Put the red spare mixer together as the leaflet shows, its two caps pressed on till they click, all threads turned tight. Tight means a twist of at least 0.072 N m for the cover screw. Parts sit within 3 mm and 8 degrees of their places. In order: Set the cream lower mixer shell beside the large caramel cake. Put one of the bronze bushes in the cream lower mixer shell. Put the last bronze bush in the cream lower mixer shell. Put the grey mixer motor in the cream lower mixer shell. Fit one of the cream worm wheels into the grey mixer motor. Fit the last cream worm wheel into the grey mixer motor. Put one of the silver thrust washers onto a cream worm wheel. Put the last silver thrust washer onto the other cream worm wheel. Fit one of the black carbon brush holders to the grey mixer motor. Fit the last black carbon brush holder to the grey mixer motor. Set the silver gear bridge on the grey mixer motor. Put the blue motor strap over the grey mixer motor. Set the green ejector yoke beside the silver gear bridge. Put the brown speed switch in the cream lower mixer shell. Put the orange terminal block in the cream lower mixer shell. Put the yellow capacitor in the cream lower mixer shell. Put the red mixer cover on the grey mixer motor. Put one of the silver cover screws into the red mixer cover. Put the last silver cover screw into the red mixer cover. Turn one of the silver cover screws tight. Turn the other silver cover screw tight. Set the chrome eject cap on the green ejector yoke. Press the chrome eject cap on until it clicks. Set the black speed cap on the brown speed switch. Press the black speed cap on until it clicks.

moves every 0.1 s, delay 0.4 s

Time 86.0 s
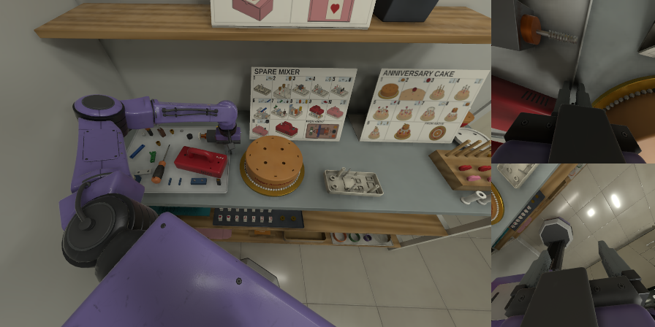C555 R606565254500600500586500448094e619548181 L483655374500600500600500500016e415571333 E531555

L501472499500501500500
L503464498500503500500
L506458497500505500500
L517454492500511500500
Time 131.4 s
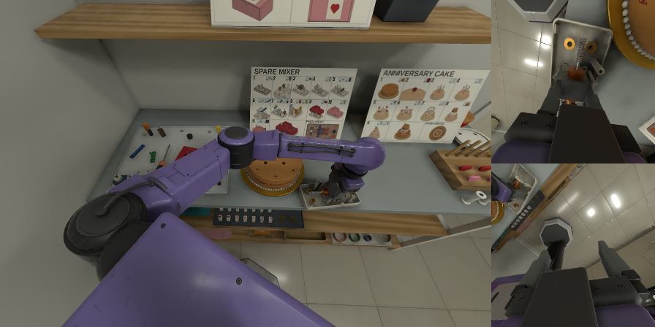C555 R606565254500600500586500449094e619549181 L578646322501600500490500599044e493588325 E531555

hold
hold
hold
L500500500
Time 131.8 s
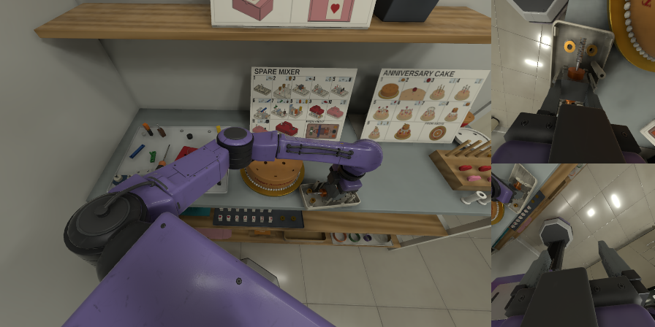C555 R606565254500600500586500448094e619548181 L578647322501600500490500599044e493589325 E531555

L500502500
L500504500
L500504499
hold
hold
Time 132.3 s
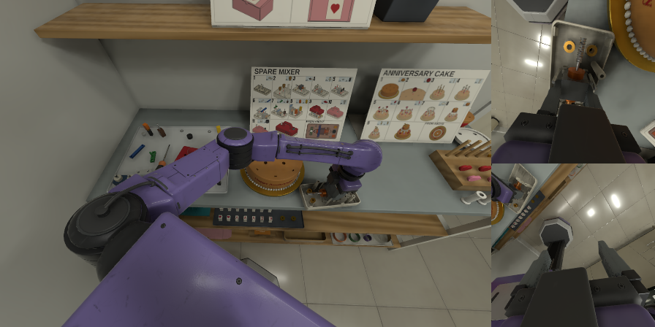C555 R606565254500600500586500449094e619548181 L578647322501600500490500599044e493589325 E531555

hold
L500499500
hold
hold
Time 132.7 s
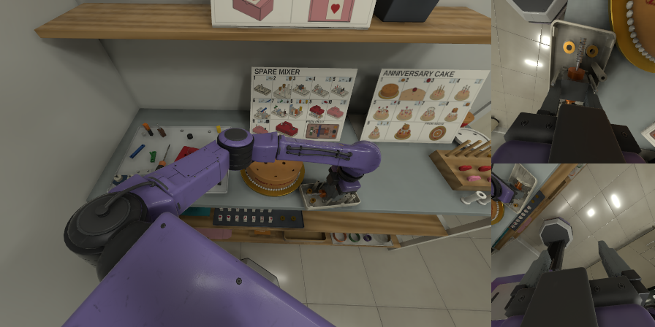C555 R606565254500600500586500448094e619549181 L578649322501600500490500599044e493590325 E531555

L500500500500499499510
L500500500500499499504
hold
L500501500500500500500
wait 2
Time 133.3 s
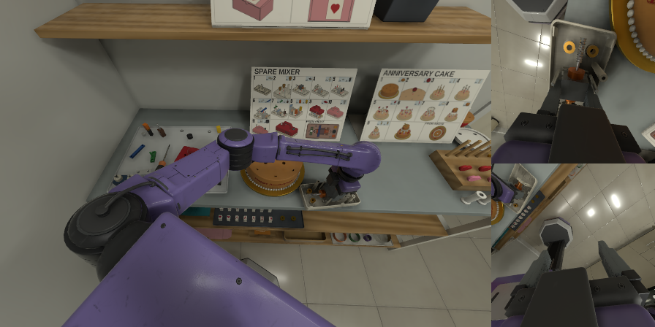C555 R606565254500600500586500448094e619549181 L578649322501600500490500599046e493590325 E531555

hold
hold
L499495500
L499487500
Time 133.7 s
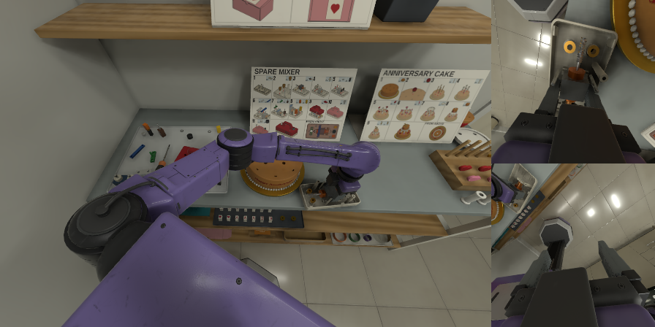C555 R606565254500600500586500448094e619549181 L578649322502600500489500599048e493590325 E531555

L500477501
L500468501e501487503
L497462501500499500500
L490458501500497500500
L477460504500493500500
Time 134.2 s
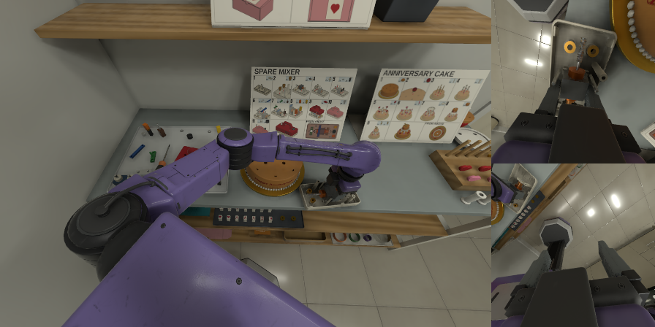C555 R606565254500600500586500448094e619549181 L578648322502600500489500599048e493589325 E531555

L459468507500490501500e463482525
L443480510500487501484e448489529
L434490512499486501500
L430496513499485501500
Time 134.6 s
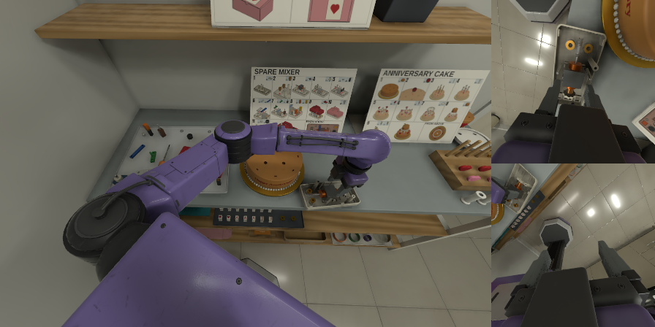C555 R606566254500600500586500448094e619549181 L577638322502600500488500599048e492584327 E531555

L429500512499485501500e432495519
L429501512499485501500e432497513
L429501511499486501500e431498507
L429501512499486501500e428495502
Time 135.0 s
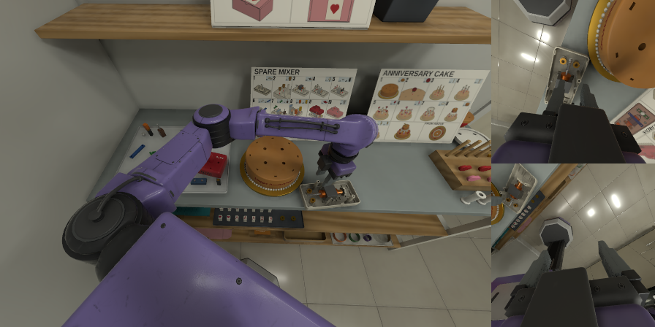C555 R606566254500600500586500449094e619549181 L561628325502600501475500597032e477579336 E531555

L428501512500485501500e428495496
L428501512500485502500e429496490
L429500511499485501500e429497483
L429500510499485501500e431495477
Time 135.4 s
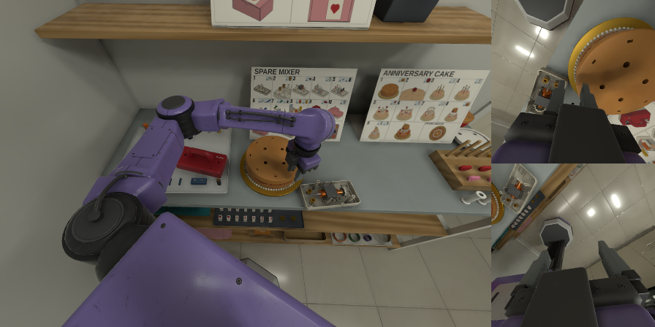C555 R606566254500600500586500449094e619549181 L541627329502600501461500592032e454577341 E531555

L429501510499485501500e430496470
L428501508499485501500e432497463
L428501508500486501500
L428502506500486502500
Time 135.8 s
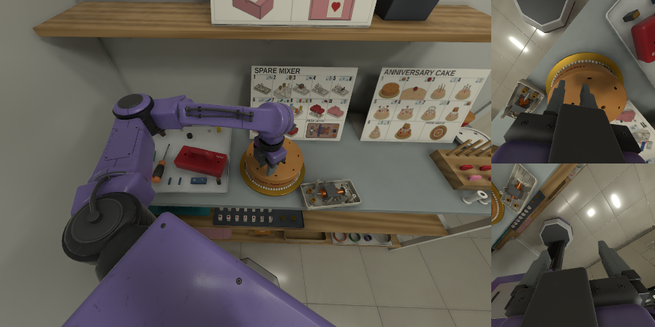C555 R606564254500600500586500448094e619548181 L517626333502600501446500584032e430575339 E531555

L428501505500485501500
L428500503499485501500
L428500502499485501500
L428500501499485501500
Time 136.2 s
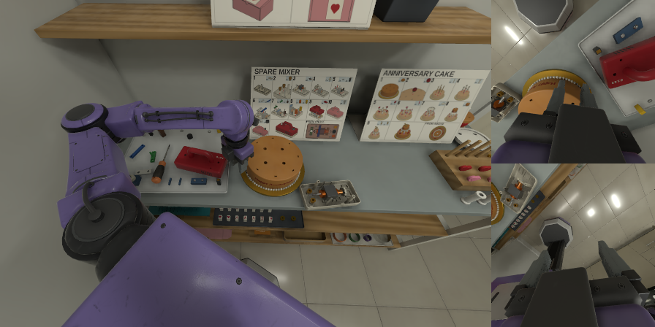C555 R606565254500600500586500449094e619549181 L494627336502600501433501574032e406575327 E531555

L428501500499485501500
L428501499500486501500e475492428
L428501499500486501500e482494431
L428500499500486501500
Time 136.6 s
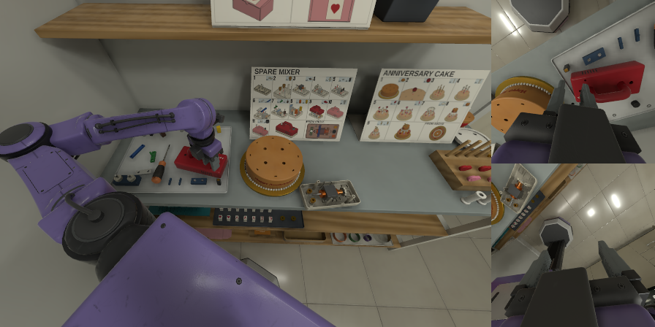C555 R606565254500600500586500448094e619549181 L467627338501600501420500560032e388572308 E531555

L428500499499485501500
L428501499499485501500
L428501499500485501500
L428501499500485501500
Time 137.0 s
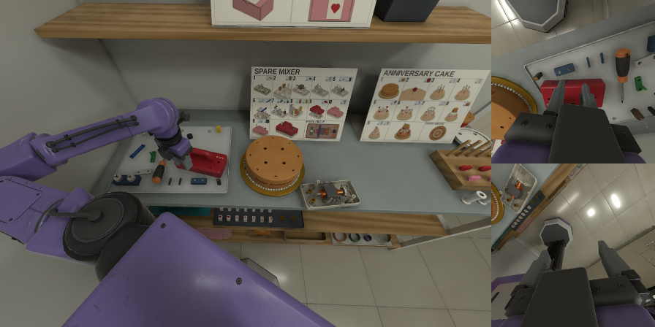C555 R606565254500600500586500448094e619548181 L447627338501600501412501548032e379570284 E531555

L429503499500485500500
L434510499500486500500
L443521499500487501500
L457530499499489501500
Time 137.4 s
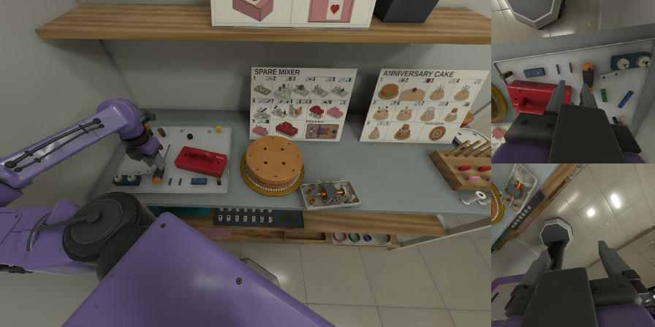C555 R606566254500600500586500449094e619549181 L420628338500600500405500530032e377570265 E531555

L474532500
L487526500500496501500
L495516500
hold
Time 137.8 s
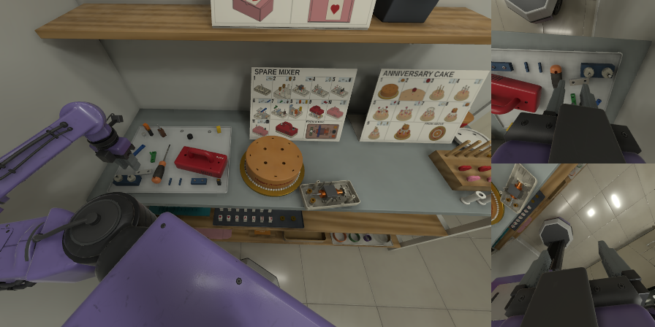C555 R606566254500600500586500448094e619549181 L400630337501600500401501516032e378573256 E531555

hold
hold
hold
L498503499500500500488
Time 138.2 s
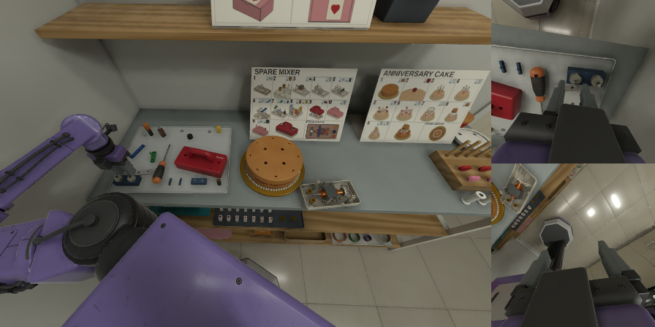C555 R606566254500600500586500448094e619549181 L391639337500600500400500508032e378575255 E531555

L496507498
L496514497
L498518498
L499515499
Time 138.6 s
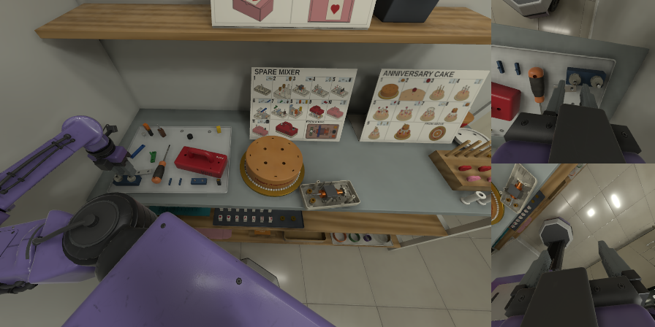C555 R606566254500600500586500448094e619549181 L391640337500600500400500507026e378575255 E531555

L500509501
hold
L501501500500500500480
hold
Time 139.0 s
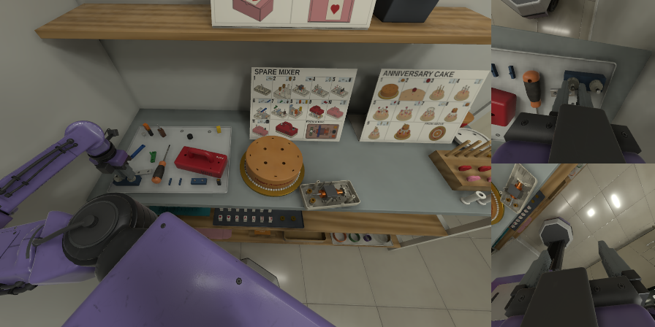C555 R606566254500600500586500449094e619549181 L390645336500600500400500507020e379577254 E531555

hold
hold
hold
hold
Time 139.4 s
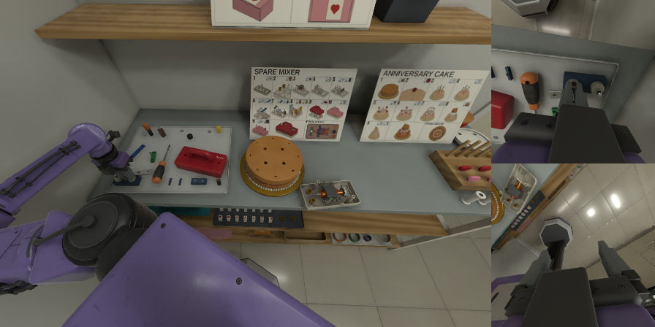C555 R606566254500600500586500448094e619549181 L390646336500600500400500507007e378577255 E531555

L500494500
L500488500
L500482500
L500477500
L503467500
L507458500500501500500
L521453501500502500500
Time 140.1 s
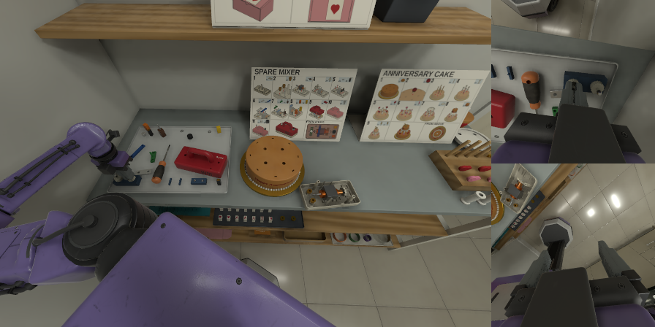C555 R606566254500600500586500448094e619549181 L390645336500600500400500507006e379577254 E531555

L535453501500503500500
L550462502499504500500
L560474502499504499500
L567487502499504499500
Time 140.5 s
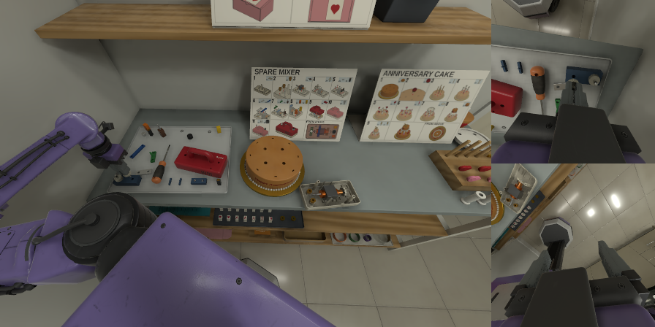C555 R606566254500600500586500448094e619549181 L391635336500600500400500507006e379573254 E531555

L569495502500504499500
L571499502500504499500
L571500501500504499500
L571500502500504499500
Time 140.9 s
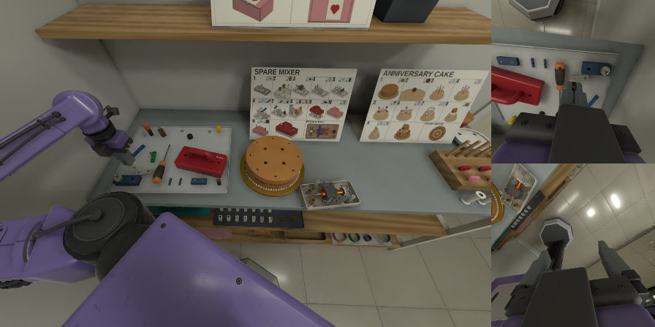C555 R606566254500600500586500448094e619549181 L402622337499600500401499511006e378566258 E531555

L571500502500504500500
L571500501500503500500
L571500501500503499500
L570500500500504499500
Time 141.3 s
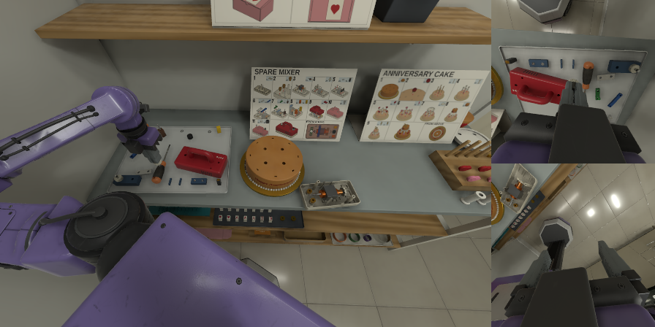C555 R606566254500600500586500448094e619549181 L425620338500600500401500515006e377564271 E531555

L570500498500504499500
L571500497500504499500
L571500495500504499500
L571499494501504500500
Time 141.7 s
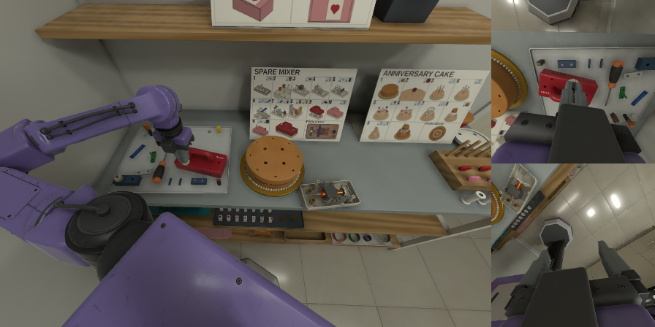C555 R606566254500600500586500448094e619549181 L449620338499600500402499519006e381566293 E531555

L570499492501504500500e562520553
L570499491501504500500
L570500490500504499500
L570500489500504499500
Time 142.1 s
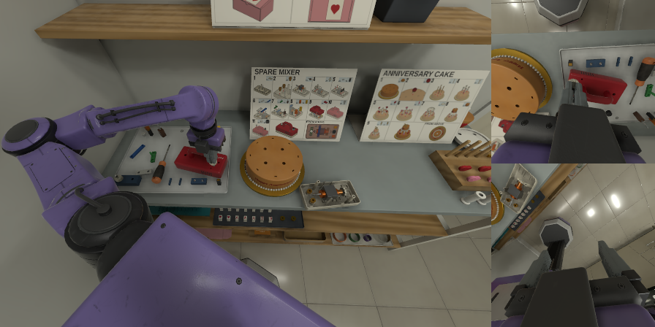C555 R606566254500600500586500448094e619549181 L475620338500600499403500524006e395573316 E531555

L570500488500503499500e571507525
L569500488500503499500
L569500488500504499500
L569500488501504499500e569500507
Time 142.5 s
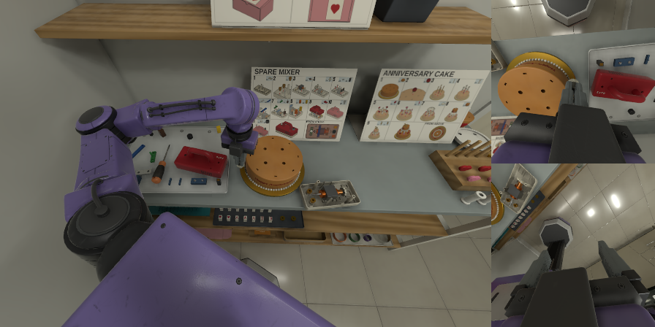C555 R606566254500600500586500448094e619549181 L498620335499600500404499529006e416579333 E531555

L569500488501504499500e569501501
L569500488501504499500e570501495
L568502489500504499500e568504489
L562511490500504499500
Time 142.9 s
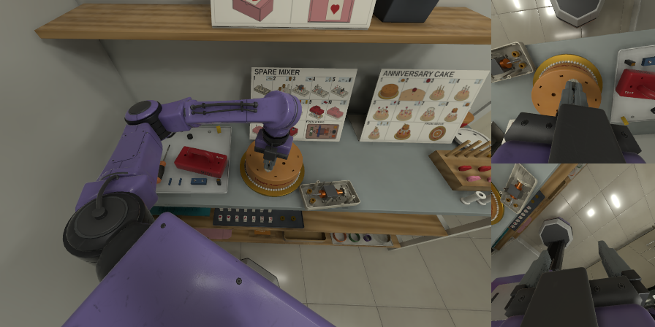C555 R606566254500600500586500448094e619549181 L522620331499600499406500533006e440580341 E531555

L552521492500503499500
L536528495
L520528498
L508520501501501499500e506515495
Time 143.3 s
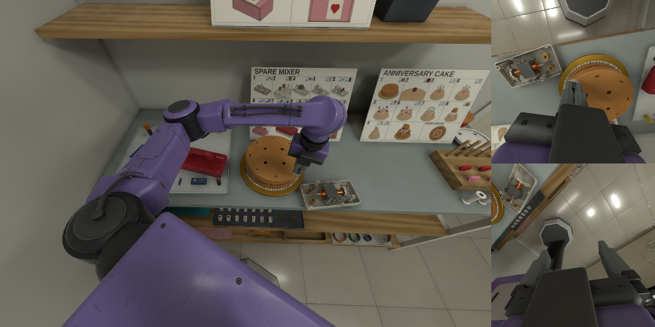C555 R606566254500600500586500448094e619549181 L545620327499600500407499537006e464580340 E531555

hold
L500504501
L499501501500500500500
hold
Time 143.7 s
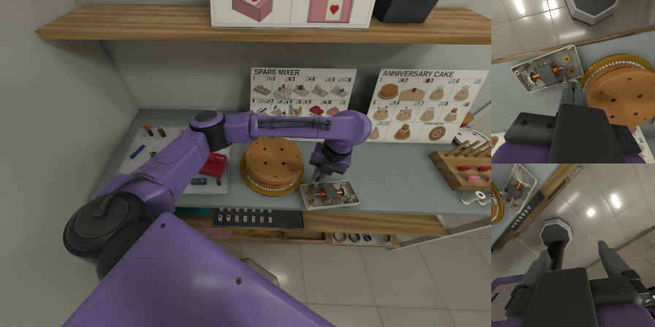C555 R606566254500600500586500448094e619549181 L559628324499600499408500540006e476585335 E531555

hold
L500508501
L501516502
L501522502
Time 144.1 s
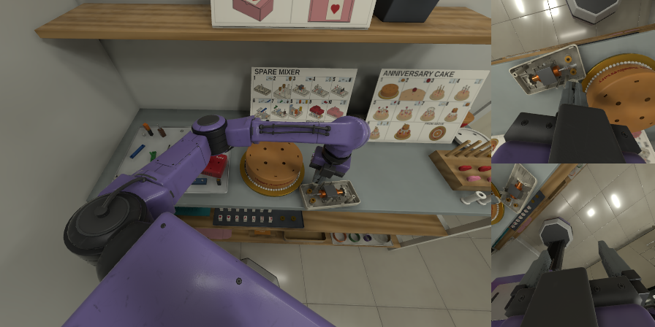C555 R606566254500600500586500448094e619549181 L560630325500600500408500540006e477587335 E531555

L500524501
L500522500e498514497
L499517500e499513497
L499512499
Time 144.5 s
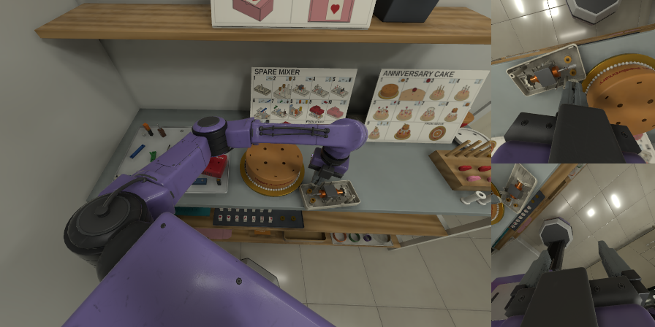C555 R606566254500600500586500448094e619549181 L560633325500600500408500540006e477588335 E531555

L499507498
L499506498
L500505498
L500504499
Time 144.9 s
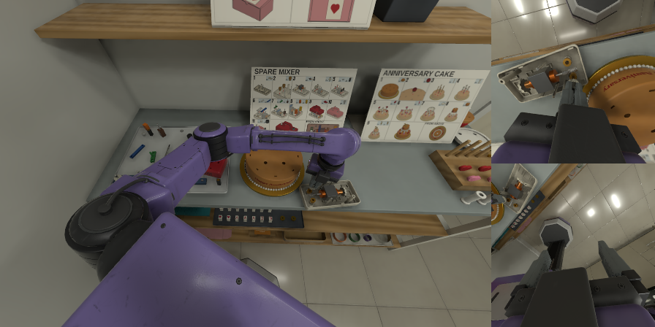C555 R606566254500600500586500449094e619549181 L560640325500600500408500540006e477592334 E531555

L500503499
hold
hold
hold
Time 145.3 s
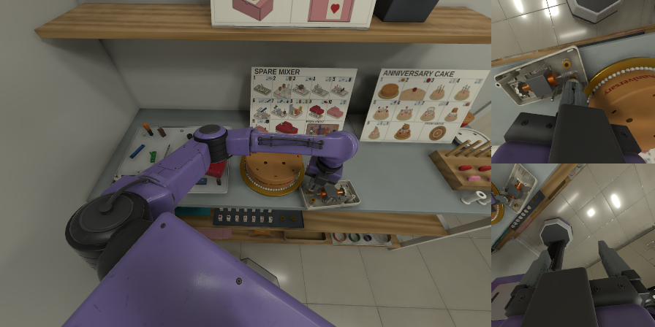C555 R606565254500600500586500448094e619549181 L560642325500600500408500540006e476594333 E531555

L500503500
L500505500
L500507501
L500507501
L500508500
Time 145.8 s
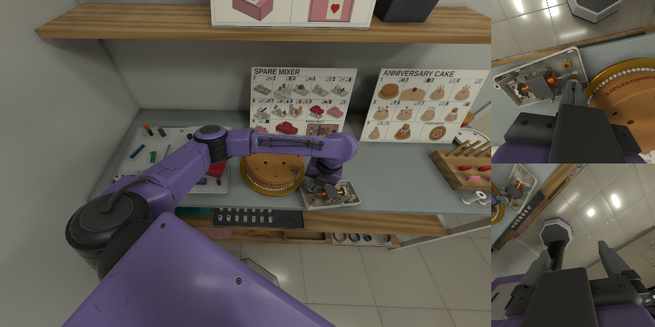C555 R606565254500600500586500448094e619549181 L560643324500600500408500540006e476594333 E531555

L500507500
L500505500
hold
hold
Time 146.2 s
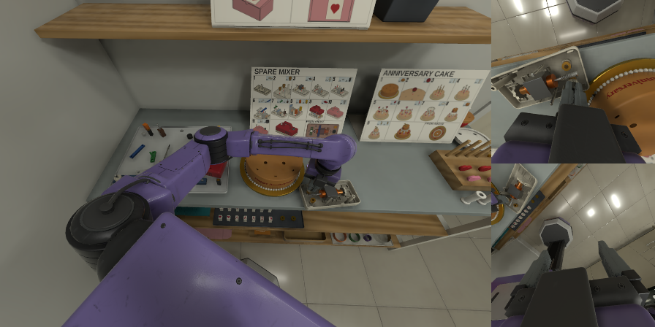C555 R606565254500600500586500448094e619549181 L560645325500600500408500540006e476595333 E531555

hold
L499500500500500500510
L499500500500500500506
L500499500
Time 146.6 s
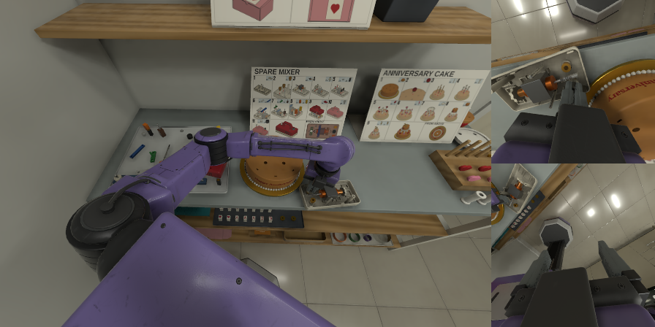C555 R606565254500600500586500448094e619549181 L560647325500600500408500540006e476596332 E531555

L500493500
L500485500e501495501
L500477500
L499471500
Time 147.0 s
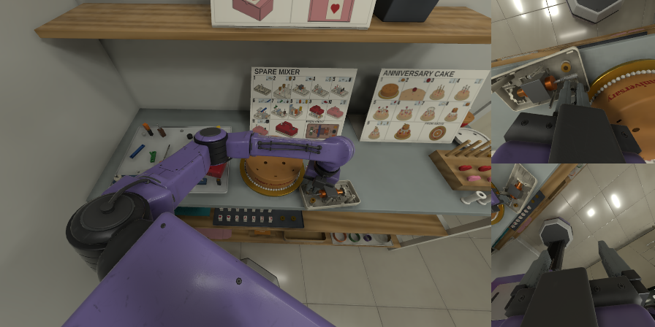C555 R606565254500600500586500448094e619549181 L560647325500600500408500540012e476596333 E531555

L494465501500499500500
L486461502500498500500e490479510
L469465505500496500500
L452474508500495500520
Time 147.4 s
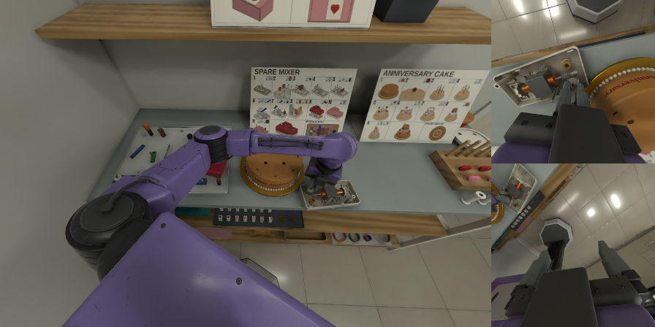C555 R606566254500600500586500448094e619549181 L560642325500600500408500540012e476595333 E531555

L439485510500494500500e443491515
L433493511499494501500e436496511
L431498510499494501500e432498506
L430500511499494501500e431498500
